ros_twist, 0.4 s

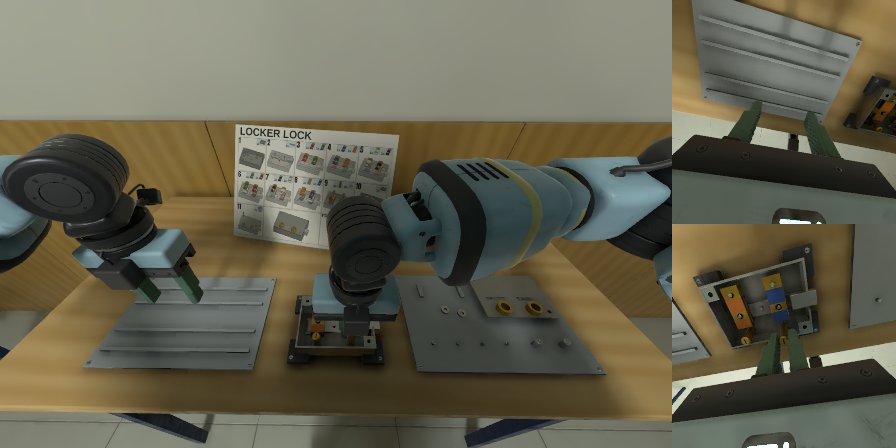R 381 -26 70, 0 0 -100, -1 -100 0, 13. L 411 261 126, 0 0 -100, 0 -100 0, 60. Base. Head 0 40. Camera 209 0 443, 77 0 -64, 0 -100 0

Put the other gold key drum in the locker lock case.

right_twist: {linear: {x: 0.000, y: 0.000, z: -0.023}, angular: {x: 0.00, y: 0.00, z: 0.00}}
right_gripper: {position: 0.008}
left_twist: {linear: {x: 0.000, y: 0.000, z: 0.000}, angular: {x: 0.00, y: 0.00, z: 0.00}}
left_gripper: {position: 0.060}
cmd_vel: {linear: {x: 0.000, y: 0.000}, angular: {z: 0.000}}
head: {pan: 0.00, tilt: 0.00}
